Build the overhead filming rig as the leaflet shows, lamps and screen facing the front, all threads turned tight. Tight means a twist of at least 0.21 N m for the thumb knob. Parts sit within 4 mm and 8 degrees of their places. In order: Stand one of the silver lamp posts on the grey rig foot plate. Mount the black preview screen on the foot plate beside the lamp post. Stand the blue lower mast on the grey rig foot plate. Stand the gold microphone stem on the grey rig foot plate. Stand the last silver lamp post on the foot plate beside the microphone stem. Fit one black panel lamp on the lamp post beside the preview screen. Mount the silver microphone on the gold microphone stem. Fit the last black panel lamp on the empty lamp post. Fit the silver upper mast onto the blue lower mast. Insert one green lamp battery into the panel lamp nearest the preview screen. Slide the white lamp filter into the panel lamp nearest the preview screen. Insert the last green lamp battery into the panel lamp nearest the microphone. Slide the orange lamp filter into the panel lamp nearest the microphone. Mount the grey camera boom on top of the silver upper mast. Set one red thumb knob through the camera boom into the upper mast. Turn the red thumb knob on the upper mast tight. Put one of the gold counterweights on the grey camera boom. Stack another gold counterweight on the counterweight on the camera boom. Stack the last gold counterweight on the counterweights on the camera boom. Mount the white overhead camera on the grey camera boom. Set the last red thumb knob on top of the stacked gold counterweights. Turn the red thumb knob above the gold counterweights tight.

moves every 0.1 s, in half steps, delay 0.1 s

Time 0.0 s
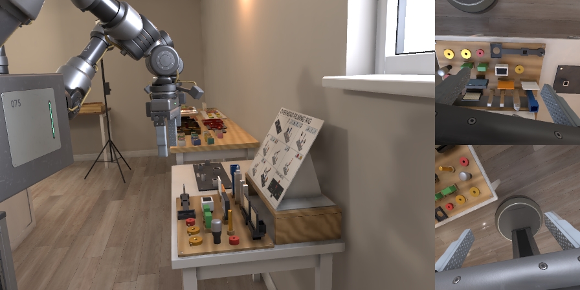C512 R466543473500600500493500400110e426443427 L459543570500600500507500600110e407447597

hold
R500496500 L500496500
R500488500e500488500 L500488500e500488500
R500474500e500474500 L500474500e500474500
R499462499e500460500 L499462499e501460501
R499452499e499454499 L499452499e499454499
R499444499e496450498 L499444499e496450498
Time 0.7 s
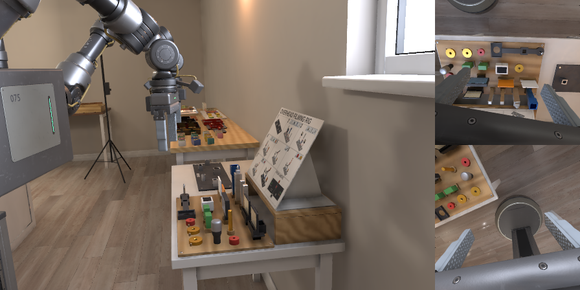C512 R466537473500600500493500400110e426436427 L459538570500600500507500600110e407440597

R500444500e496450498 L500444500e496450498
R500450500e497452500 L500450500e497452500
R500454500e500454500 L500454500e500454500
R500454500e500454500 L500454500e500454500
R500456500e501454499 L500454500e500454500
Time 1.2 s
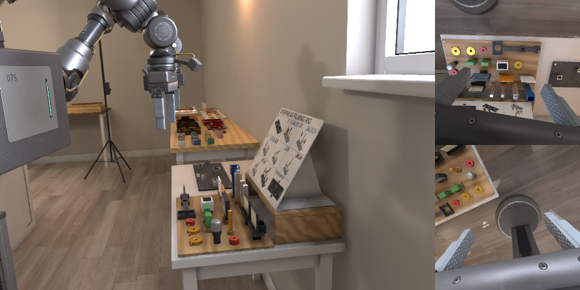C512 R466524473500600500493500400110e425424426 L459525570500600500507500600110e406429597

R500456500e500454500 L499454499e500454500
R499454499e500454500 L499454499e500454500
R499452499e500454500 L500454500e500454500
R500454500e500454500 L500454500e500454500
R500454500e500454500 L500454500e500454500
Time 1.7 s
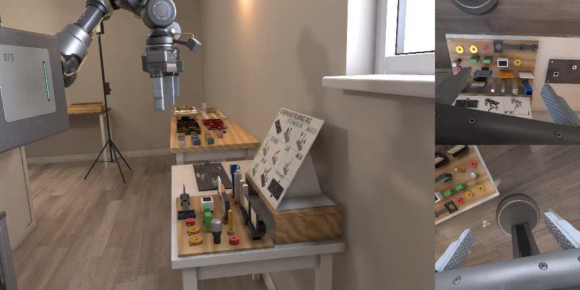C512 R466513473500600500493500400110e425413426 L458514570500600500507500600110e406417597

R500456500e501456501 L500456500e501456501
R499456499e501454499 L500456500e501456501
R500456500e501454501 L499456499e501454501
R500456500e503454500 L499456499e503454500
R500464500e506458503 L500464500e507458502
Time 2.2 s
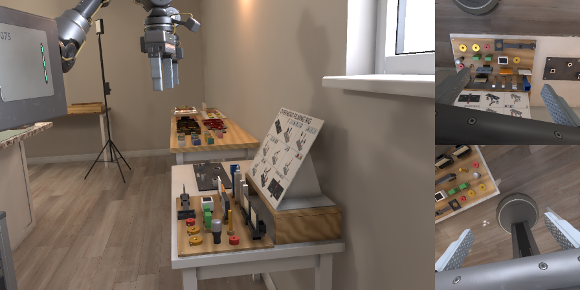C512 R466502473500600500493500400110e425402427 L458503570500600500507500600110e407406597

R499476499e506470500 L500476500e504470502
hold
hold
hold
R500498500
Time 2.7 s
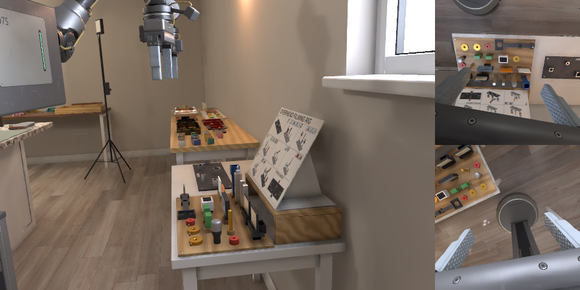C512 R466498473500600500493500400110e426398427 L458499570500600500507500600110e407403597

hold
hold
B501500498
B503500492
B506500483
B509500473
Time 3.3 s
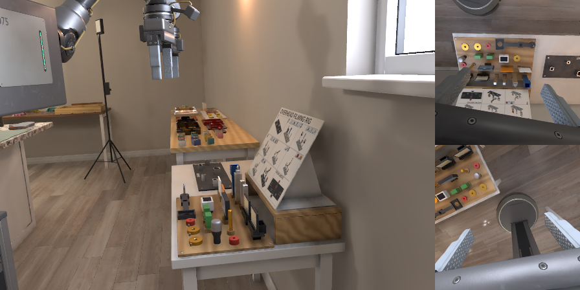C512 R467498471500600500491500400110e426398425 L461499568500600500509500600110e411403596

L506500494 B512500465
B515499457
R503500494 B518499449
B521499443
B523499436
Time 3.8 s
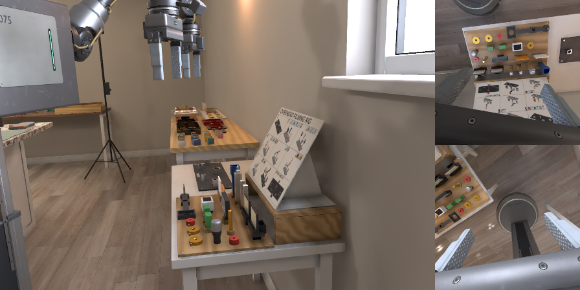C512 R473498451500600500475500403110e425398412 L483499548500600500525500597110e438402584

R500500497 B525498431
L502498496 B526498425
R499500496 L500498494 B528498422
B530498417
B531497414
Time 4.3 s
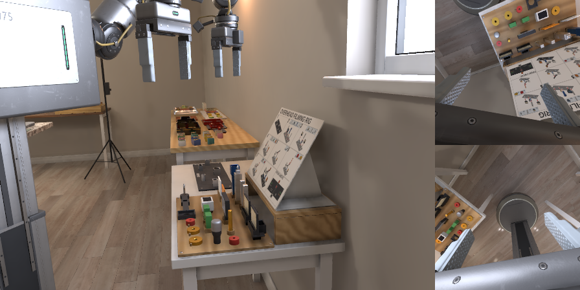C512 R476498417500600500450500413110e420398392 L512499508500600500549500587110e477402554

B531497412
B531497413
L497498497 B531497415
B531497414
B530497416
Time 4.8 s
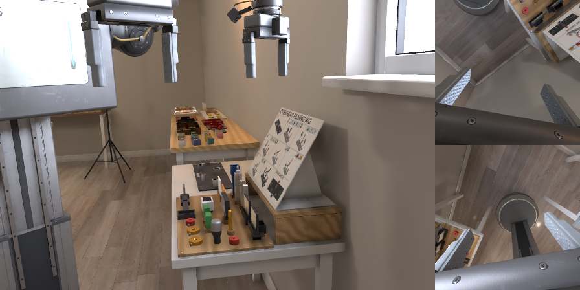C512 R468498377500600500426500433110e407398372 L530499452500600500574500567110e512402507

B529497419
B528497422
B526498428
B525498432
B523498437
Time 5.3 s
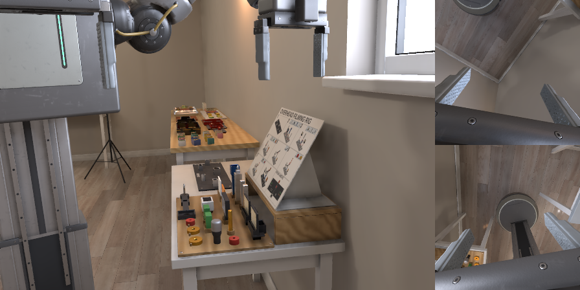C512 R451498346500600500410500456110e391398358 L531499402500600500589500545110e529402460

L498498504 B520498442
B518498450
B515499459
L500500506 B512499467
R501498504 B508499474
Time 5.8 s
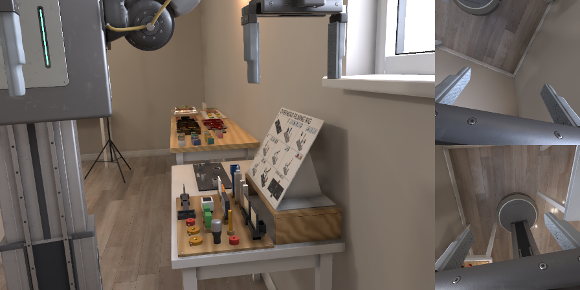C512 R437498329500600500404500471110e379398351 L525499371500600500596500529110e532402429

R503498506 B506499481
L501498504 B502499491
B495499494
B483499494
B477499490
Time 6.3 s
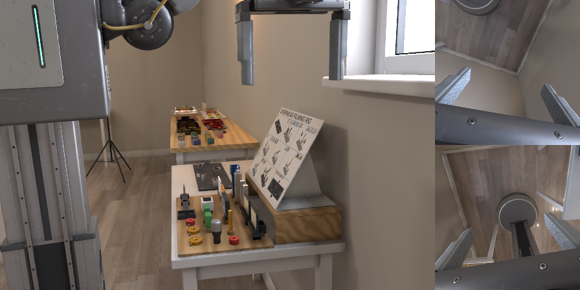C512 R434499329500600501403500474110e377398353 L524499368500600501596500526110e532402427

B480500488
hold
R497502494 B498499495
L502506482 B499499500
B498499502
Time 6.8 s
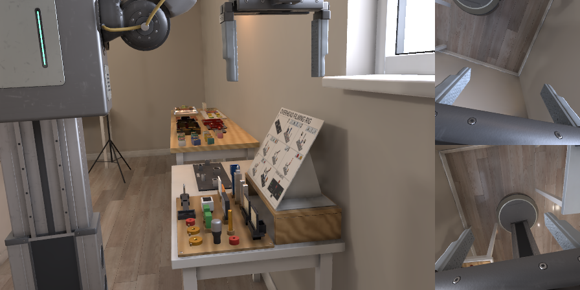C512 R429498334500600500403500476110e374398359 L520499371500600500597500524110e530402429

B497499501
B495499500
B493499499
B493500497
B493500495
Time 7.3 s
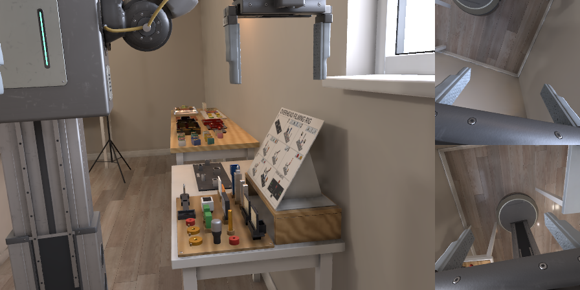C512 R429498338500600500403500476110e373398361 L520499376500600500597500524110e530402432

B493500496
B492500497
B491500497
B489500496
B489500496
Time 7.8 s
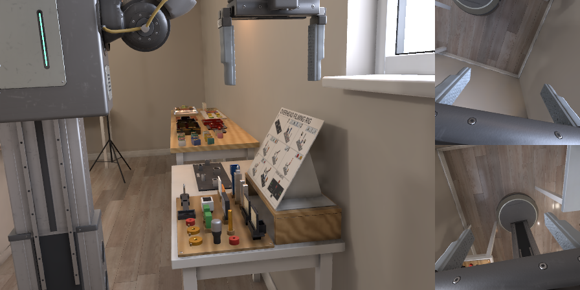C512 R428498341500600500403500477110e371398365 L518499377500600500597500523110e529402434

B489500495
B489500495
B489500495
B489500496
B489500496
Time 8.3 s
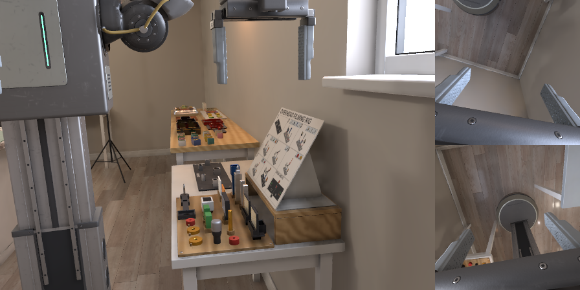C512 R425498346500600500402500478110e369398371 L516499381500600500598500522110e527402438

B488500496
B488500495
B488500496
B489500496
B490500496
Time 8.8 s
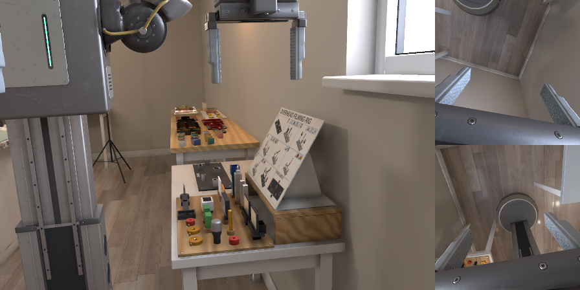C512 R422498352500600500402500479110e367398377 L514499386500600500598500521110e526402443

B490500496
B491500497
B491500498
B492500498
B493500498
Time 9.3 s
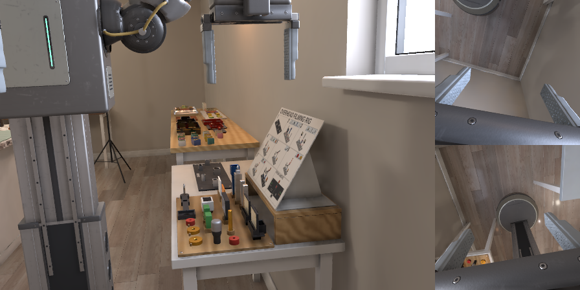C512 R420498356500600500402500480110e365398382 L512499389500600500598500520110e525402446

B494500498
B494500499
B495500499
B496500500
B497500500
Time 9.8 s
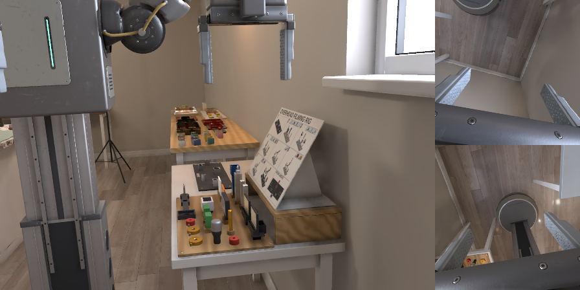C512 R419498358500600500402500481110e364398385 L511499391500600500598500519110e524402447

hold
hold
hold
B500500500
hold
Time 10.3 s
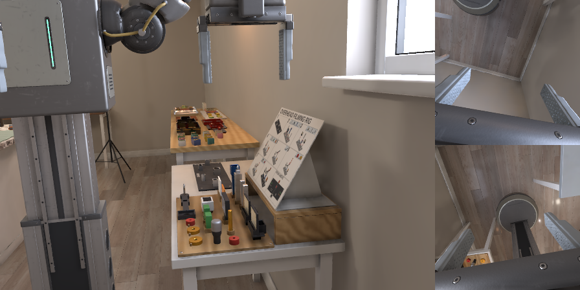C512 R419498358500600500402500481110e364398385 L511499391500600500598500519110e524402448

hold
hold
hold
hold
hold
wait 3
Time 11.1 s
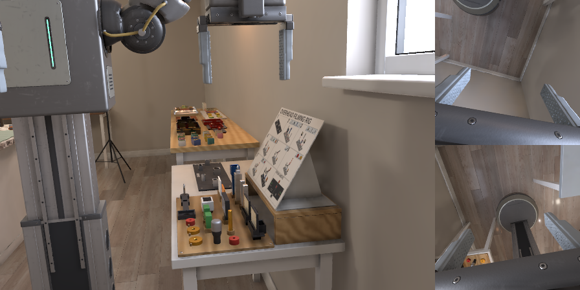C512 R419498359500600500402500481110e364398385 L511499391500600500598500519110e524402448

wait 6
B500500502
B500500506
B500500510
B500500508
hold
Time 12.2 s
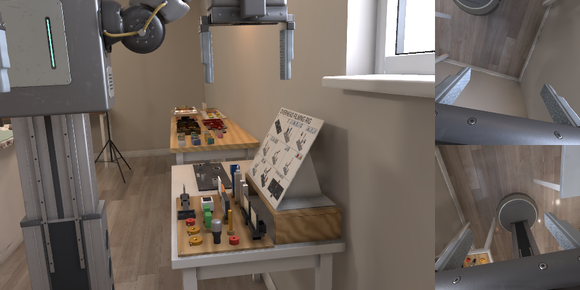C512 R420498359500600500402500479110e365398385 L512499393500600500598500521110e524402450

hold
hold
hold
hold
hold
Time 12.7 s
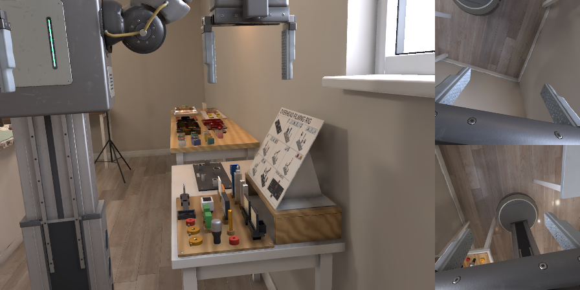C512 R421498359500600500402500479110e365398385 L512499393500600500598500521110e524402450

hold
hold
hold
hold
hold
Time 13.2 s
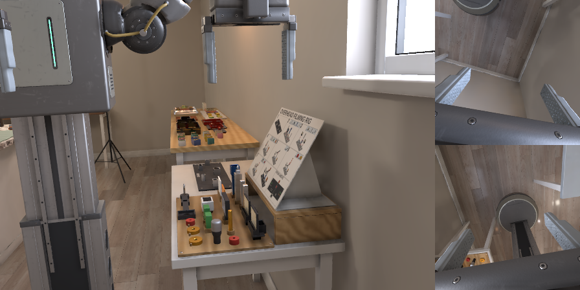C512 R421498359500600500402500479110e365398385 L512499394500600500598500521110e524402450

hold
hold
hold
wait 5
B504500499
B516500497
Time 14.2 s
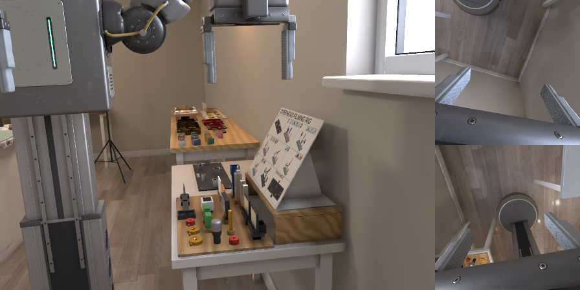C512 R421498359500600500402500479110e365398385 L512499393500600500598500521110e524402450

B532500494
B546500492
B555500490
B561499488
B560499487
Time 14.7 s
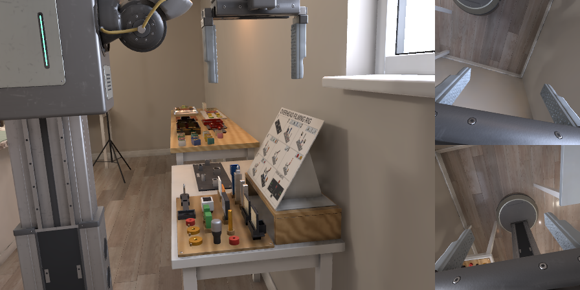C512 R421498339500600500402500482110e367398363 L514499370500600500598500518110e528403423

B554500489
B543500493
B529500494
B513500497
B502500508
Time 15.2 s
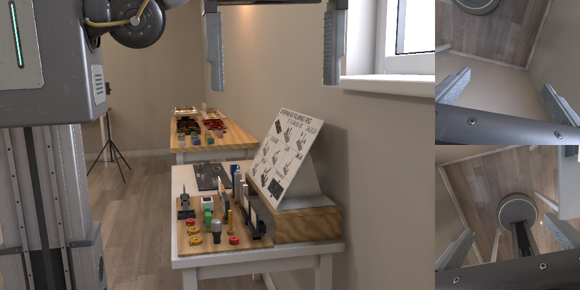C512 R422499314500600501401500485110e368398345 L515499343500600501599500515110e530402400

B499500524
R501496510 L500496511 B499500542
L504500504 B500500557
L507504499 B500500567
R506502497 B501500571
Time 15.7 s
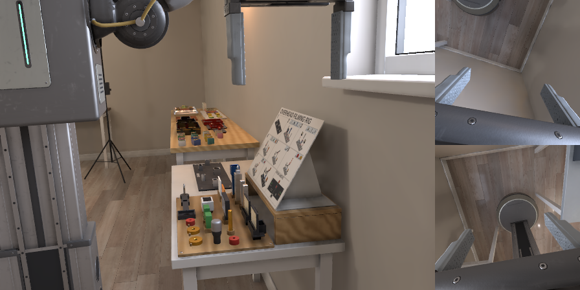C512 R435498320500600500404500473110e381398341 L524499361500600500596500528110e533403421

L501500501 B500500570
B500500562
B500500549
B500500533
R494500494 L496500493
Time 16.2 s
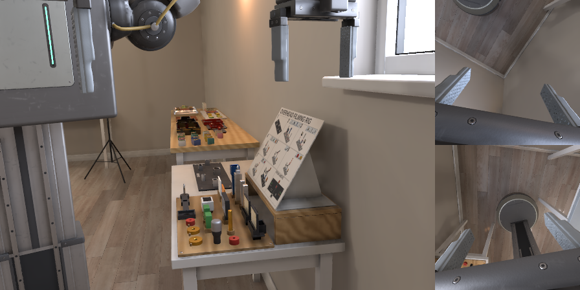C512 R458498331500600500412500453110e399398340 L536499390500600500588500547110e532403449

L497500489 B497500501
B491500494
R496500498 B484500492
B477500490
B471500487
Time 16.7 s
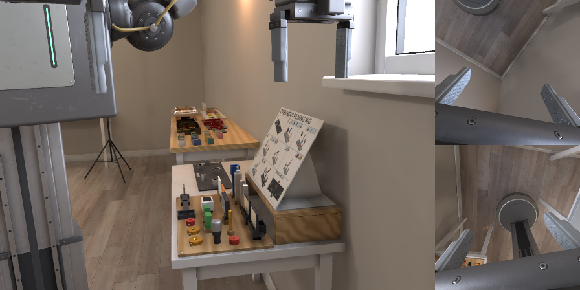C512 R456499333500600500412500453110e394398345 L535499392500600501588500548110e529402452

B464501484
B458501481
B453501480
B448501479
B442501476
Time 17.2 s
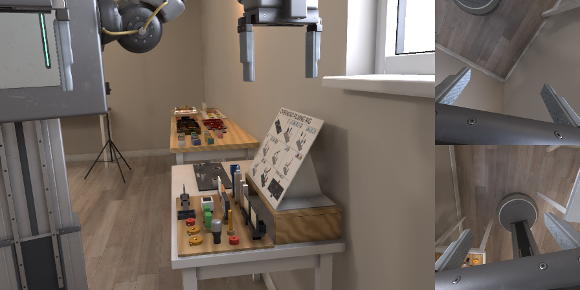C512 R441498348500600500409500458110e379398364 L523499402500600500591500542110e520402462

L497498506 B437502474
B434502473
B431502472
B428502472
R500500500 B426502469
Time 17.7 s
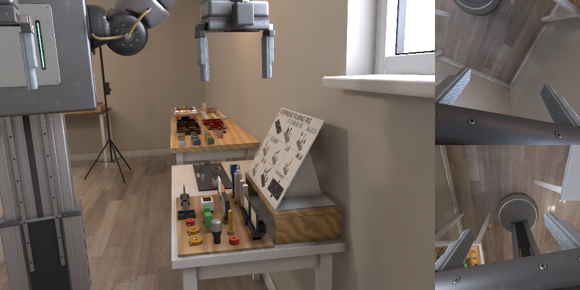C512 R418498375500600500406500467110e358398397 L504499421500600500594500533110e508402481

B424503468
B422503468
B422503469
B422502470
B422502469
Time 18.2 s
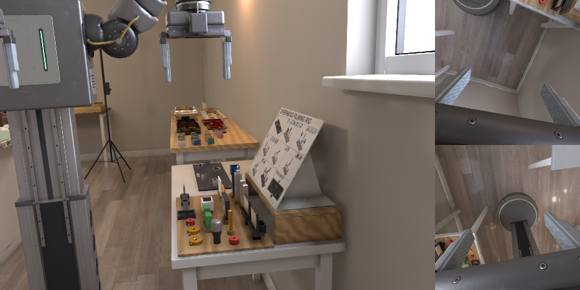C512 R394498408500600500402500478110e337398438 L486499444500600500598500522110e496402503

B425502469
B426502469
B428502470
B431502472
L500500500 B435502473
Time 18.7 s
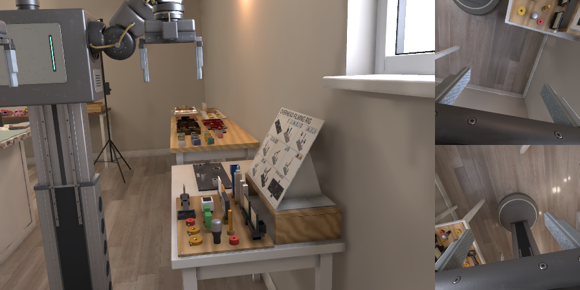C512 R376498443500600500401500489110e322398478 L471499468500600500599500511110e487402526

B439502475
B444502477
B449501480
B455501483
B460501485
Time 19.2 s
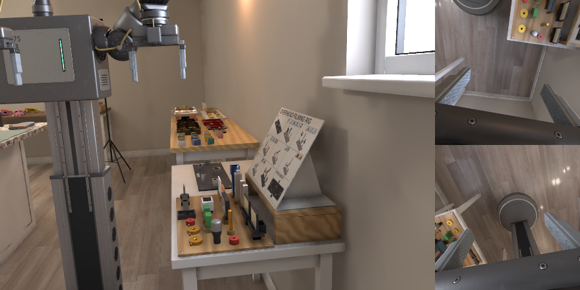C512 R364498471500600500400500497110e314398509 L461499488500600500600500503110e483402543

L501500499 B465501485
B472501489
B479501492
B486501495
B493501497
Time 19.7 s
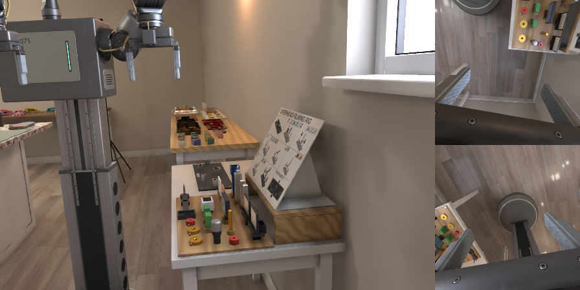C512 R359498486500600500400500501110e311398524 L456499500500600500600500499110e481402552

B498501501
B503501508
L500502497 B505501517
B508501527
R504500502 B509501537
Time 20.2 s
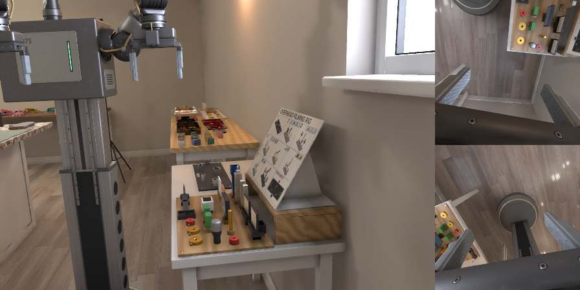C512 R363498485500600500400500498110e315398520 L460499502500600500600500502110e483402557

L503500503 B512501547
L504500502 B514501555
R503500500 B516501561
B517502567
L499500501 B519502574
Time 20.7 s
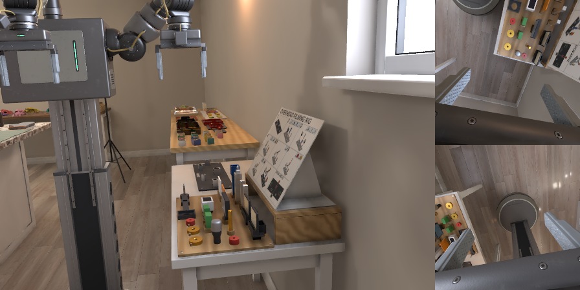C512 R386498483500600500402500479110e333398507 L478499517500600500598500521110e490403577

R501500501 B520502579
B520502580
L501500501 B520502584
B521502585
B521502585
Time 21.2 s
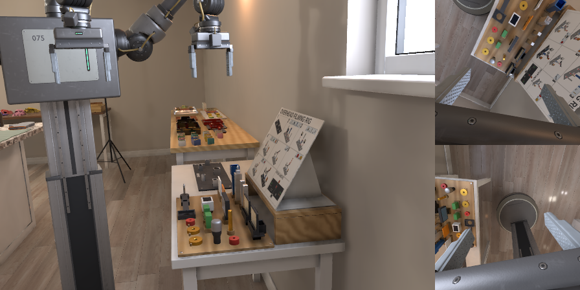C512 R421498486500600500412500452110e363398494 L498499546500600500587500549110e493403607

B520502584
B519502581
R499498501 B519502577
B517502571
B516502565
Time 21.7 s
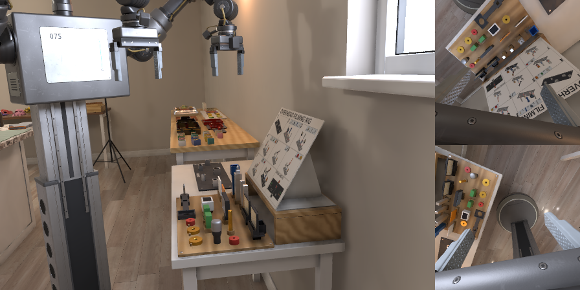C512 R452498500500600500430500429110e394398491 L509499579500600500570500572110e486403636

B514502557
B512502551
R497500497 B509502542
L499498499 B507502532
B505501522
